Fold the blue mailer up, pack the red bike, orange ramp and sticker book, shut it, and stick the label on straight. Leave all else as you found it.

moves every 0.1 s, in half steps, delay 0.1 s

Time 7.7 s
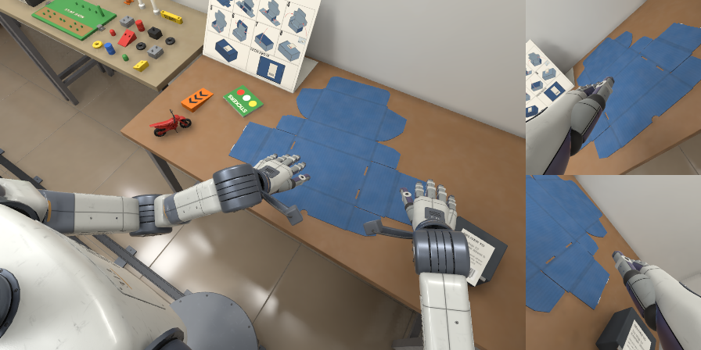C559 R573667310516599505537490592028t556604574i526640601m505654602r483645598l461621588e548636204 L498662328500600500445500416029t555396575i527359600m505347602r483357601l460379588e422667319

R463518547496486509500e465574574
R459516544496486509500e463566572
R458514542496484509500e464556570
R459512538496484509500e465548566
R459510534496484509500e466538560
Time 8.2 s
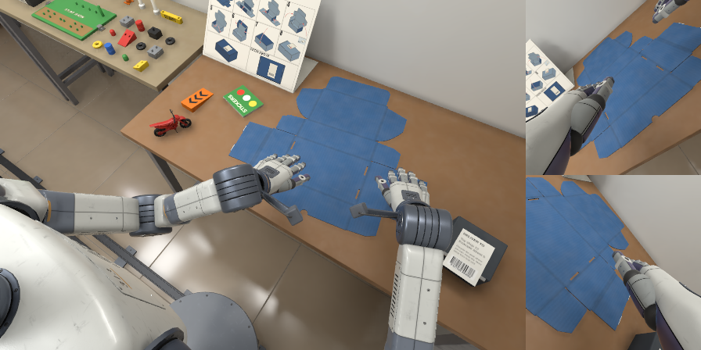C559 R563671321507600502526496597028t556604574i526640601m505654602r483645598l461621588e539654221 L498662328500600500445500416029t555396575i527359600m505347602r483357601l460379588e422667319

R463508528496486507500e470530553
R468506525496488507500e474524543
R473504520499490506500e477518536
R480502516499492504500e484512527
R488502509e488508516
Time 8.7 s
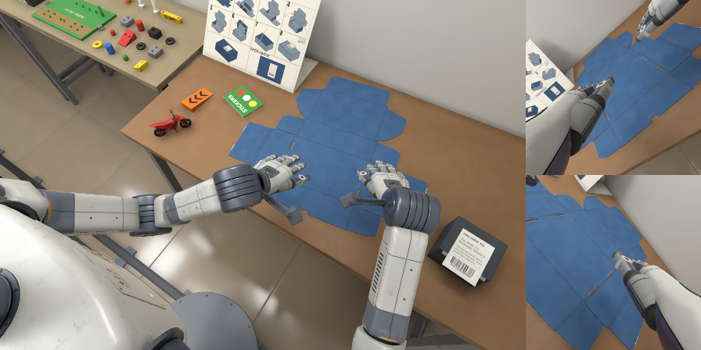C559 R555672328501600500515500599028t556604574i526640601m505654602r483645598l461621588e532661233 L498662328500600500445500416029t555396575i527359600m505347602r483357601l460379588e422667319

R493500505500498502500
Li500500499
R500500500
hold
Li500499499
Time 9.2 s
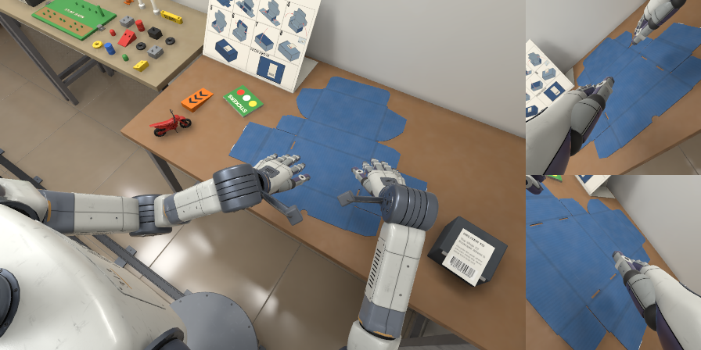C559 R554672328500600500514500599028t556604574i526640601m505654602r483645598l461621588e531662236 L498662328500600500445500416028t555396575i526361602m505347602r483357600l460379587e422667319

L500502500i500495494
R500510500e500512500 L500510500i500496495e500512500
R500526500e500528500 L500526500e500528500
R500546500e498544498 L500544500e498542500
R500556500e497548497 L500556500e494550499
R500556500e497548497 L500558500e494550499
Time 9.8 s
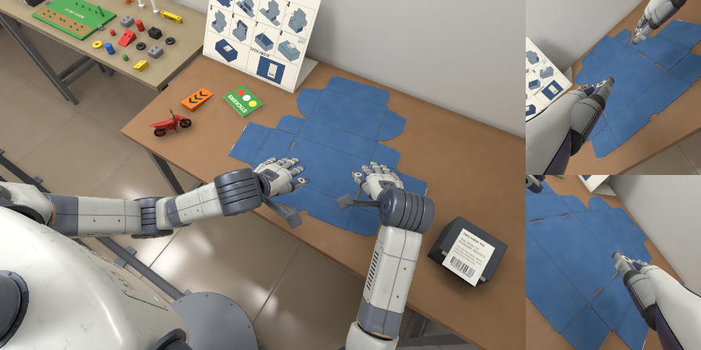C559 R554677328500600500514500599028t556604574i526640601m505654602r483645598l461621588e530667235 L498667328500600500445500416028t555396575i526360601m505347602r483357600l460378587e422671319

R500550500e498548498 L500550500e498548500
R500544500e500546500 L500544500e502546500
R500540500e502544502 L500538500e504544501
R500530500e505538503 L500530500e508538502
Re503520503
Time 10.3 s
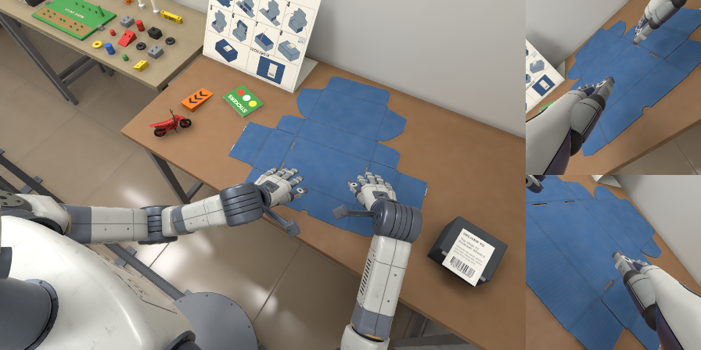C559 R554689328500600500514500599028t556604574i526640601m505654602r483645598l461621588e530678235 L498679328500600500445500416028t555396575i526360601m505347602r483357600l460378587e421683318

hold
Ll500498497
hold
hold
R500508500 L502504517500504500500e493496523
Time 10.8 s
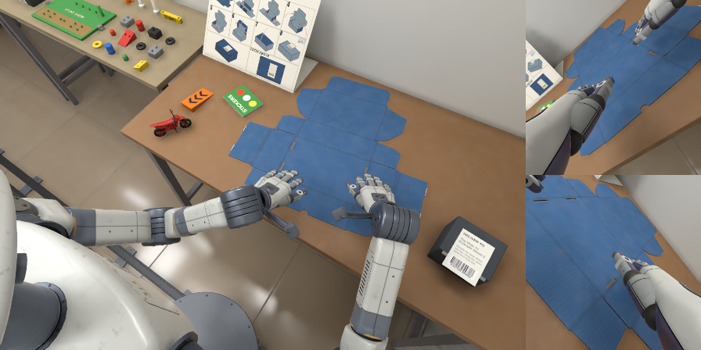C559 R554691328500600500514500599028t556604574i526640601m505654602r483645598l461621588e531681236 L498680328500600500445500416028t555396575i526360601m505347602r483357600l461378587e422685319

R500512500 L502506535500508500500e482488551
R500516500 L501510566500514500500e469478583
R502518502 L502512589500518500500e458474587
R502520502 L503516605500522500500e449464597
R500520502 L503516612500522500500e441450606
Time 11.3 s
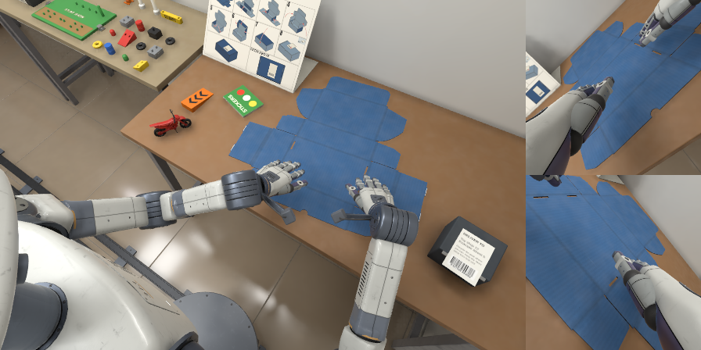C559 R554694328500600500514500599028t556604574i526640601m505654602r483645598l461621588e530682235 L499682338500600500438500421028t555396575i526360601m505347602r483357600l461378587e417682332

R500520500 L505518614500524500500e439440607
R500522500 L505516614498524498500e447448580
R500526500 L503516613498524498500e461470545
R500526500 L502516615498524498500e473480527
R500524500 L505518614500524498500
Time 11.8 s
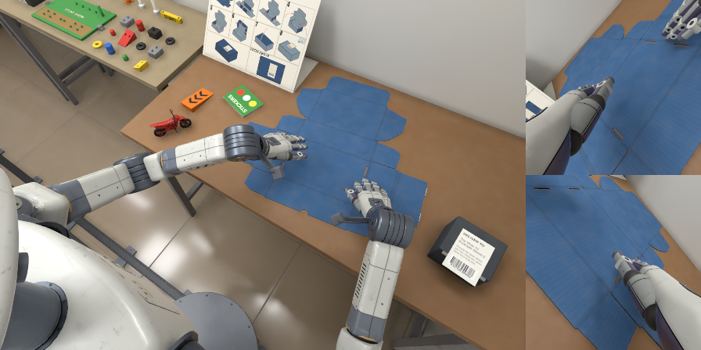C559 R554699329500600500514500599028t556604574i526640601m505654602r483645598l461621588e528683234 L500686366499600500424499435028t555396575i526360601m505347602r483357600l461378587e405670352

R500522500 L504518618500524498500
R500522500 L504518616500524498500
R500520500 L505518614502522498500
R500518500 L504524608502522498500
R500516500 L503534595502520498500
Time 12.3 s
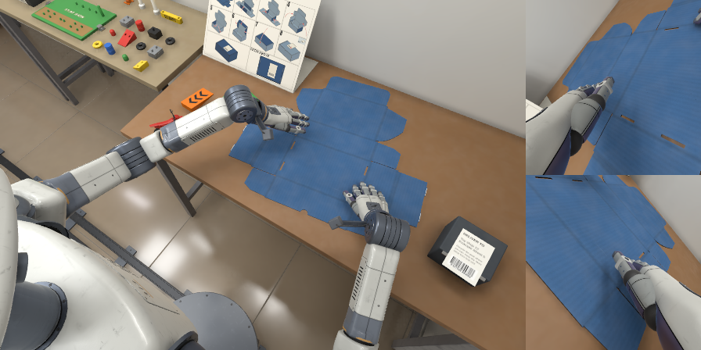C559 R554704329500600500514500599028t556604574i526640601m505654602r483645598l461621588e526684232 L501690393500600499412499452028t555396575i526360601m505347602r483357600l461378587e404663358

R500516498m500501499 L502552562500514500500
R500520498i501503496 L502566529
R500522500 L503570507
R500524500i501502497m499498502r500501499 L502562500
R500526500i501502497 L502554498
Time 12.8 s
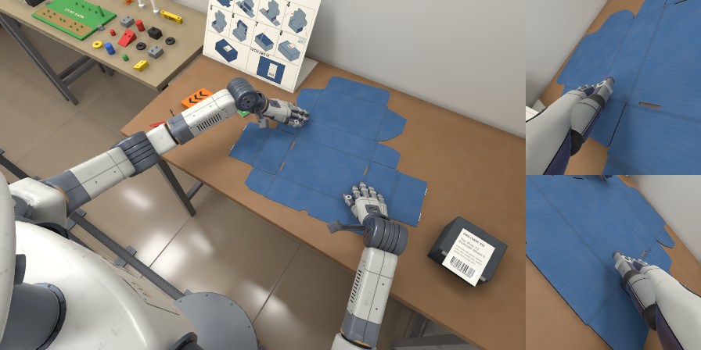C559 R554707329501600503514497599031t556604574i526643598m505657598r483645597l461621588e525685231 L501702407500600499408499460028t555396575i526360601m505347602r483357600l461378587e408661359

R500526500i501501497r499500499 L502544500
R500524500i501497501m499495505r499500499 L500538500500500502500i501498497
R500522500i501499498 Li501499497m500503504
R498520489i501498500r500498503 L503526495
R495520476489498502500i501497502m500494508r500498502 L507524487496502509500i501500498m500505506
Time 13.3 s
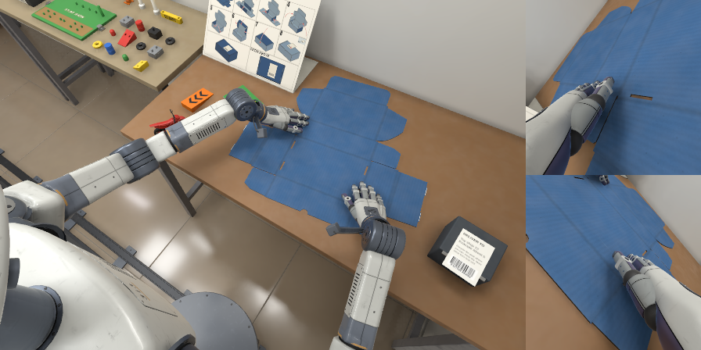C559 R554708329501600505514495599033t556604574i526645594m504658595r482647594l460621588e524686230 L502708407504600502408505460032t555396575i526356597m504343597r483356599l461378587e407664357

R484518463489496502500i502498502m501492510r501497504 L501522478495504511500i501500499r499498497
R472516453491494504500i501497503m501491511r501495505 L491522469i502500499m500506507
R458516449491490504500i501497504m502490512r501494507 L473520463493506513500i503504502m501507508
R448516447489488504500m502490513r502494507 L458520460i503501499m502507509r502499497
R441518452489486502500i501497504m503489513r502493508 L447520461i503502500r502499497
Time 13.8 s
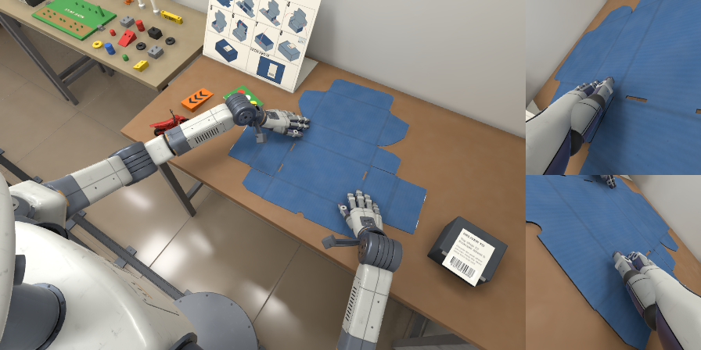C559 R548708320501600505510495599032t556604574i527645593m503658595r481647594l460621588e522686219 L500708401505600502408505462033t555396575i526355595m503342596r481355597l461378586e401668356

R436518455489484504500i500497504m503489513 L439520463i502501499m502508510r502499497l499499499
R436518459489482504500i500497504m504488513r503495506e483502465 L434520466496502509500i501502501m502509511r503500498
R435518461487482503500i500497504m505488513r503495506 L429520468i500501500m502510512r503499497l500499498
R434520465487482503500m505488514r503495506 L427520471i499501501m501511513r502499497l500498497
R434520465485480503500i500498504m506488514r503495506 L425518471i499501502m501512514r501498496e431504499
